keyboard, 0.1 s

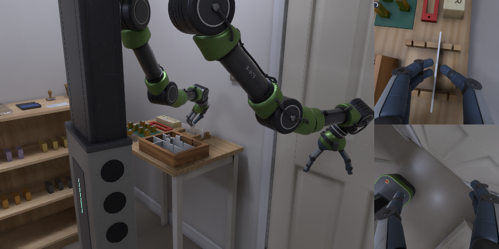R 510 522 1096, 6 99 15, 99 -4 -13, 126, tips 0 -75 146, 12 74 147, -12 74 147. L 30 556 1767, -38 86 33, 74 6 67, 13, tips 0 16 145, 12 -14 146, -12 -14 146. Base. Camera 639, 0 31 95, 100 0 0

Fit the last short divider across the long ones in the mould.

-
